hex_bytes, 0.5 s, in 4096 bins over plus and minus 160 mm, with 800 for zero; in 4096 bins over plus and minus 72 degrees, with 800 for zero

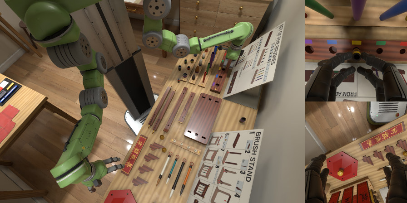R -306 688 38, 0 100 0, 79 0 61, 126, tips 18 -74 147, 18 74 147, -18 74 147, -18 -74 147. L 365 806 669, -1 100 1, 46 0 89, 15, tips 18 16 147, 18 -15 147, -18 -8 144, -18 10 144. Base. Camera 866, -13 87 48, 99 15 0

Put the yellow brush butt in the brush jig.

8008008008008008000008008008008008008008008008008008008007FD7FA91A800800800FFB800800800800800800800800800800800800800800800
